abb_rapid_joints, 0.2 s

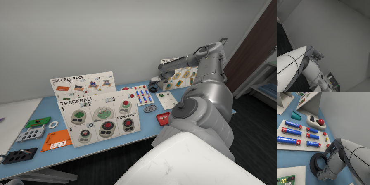R joints 42 94 -79 81 150 -28 -67, 496 -663 25, 0 0 -100, 91 42 0, 38, tips 12 12 134, 16 85 135, 7 47 80, -11 43 71. L joints 48 11 2 141 -66 -108 85, 458 414 513, 90 42 -9, 42 -91 0, 104, tips 9 10 133, 25 -112 135, 6 -113 135, -11 -113 131. Torso joints 734. Base. Head -46 43. Camera 112 -62 637, 50 -52 -69, -72 -70 0
T_ROB_R: MoveAbsJ [42.0,94.0,-78.6,81.0,149.5,-28.0,-67.0], vmax, fine, tool0;
T_ROB_R: g_MoveTo 38.3;
T_ROB_R: Set_thumb [12.2,11.9,134.3];
T_ROB_R: Set_index [16.2,85.5,135.4];
T_ROB_R: Set_middle [6.6,47.3,79.8];
T_ROB_R: Set_ring [-10.7,43.1,71.2];
T_ROB_L: MoveAbsJ [47.5,11.0,1.8,141.3,-66.4,-107.8,84.6], vmax, fine, tool0;
T_ROB_L: g_MoveTo 103.7;
T_ROB_L: Set_thumb [8.8,9.9,133.1];
T_ROB_L: Set_index [24.9,-112.5,134.8];
T_ROB_L: Set_middle [6.5,-112.5,135.3];
T_ROB_L: Set_ring [-11.4,-113.2,131.3];
Set_torso [734.1];
Set_base [0.0,0.0,0.0];
Set_head [-45.7,43.4];

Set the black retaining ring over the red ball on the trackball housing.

T_ROB_R: MoveAbsJ [42.0,94.0,-78.6,81.1,149.5,-28.0,-67.0], vmax, fine, tool0;
T_ROB_R: g_MoveTo 23.1;
T_ROB_R: Set_thumb [12.2,14.9,134.3];
T_ROB_R: Set_index [17.2,80.5,135.4];
T_ROB_R: Set_middle [6.6,47.4,79.8];
T_ROB_R: Set_ring [-10.7,43.1,71.3];
Set_head [-45.6,43.4];
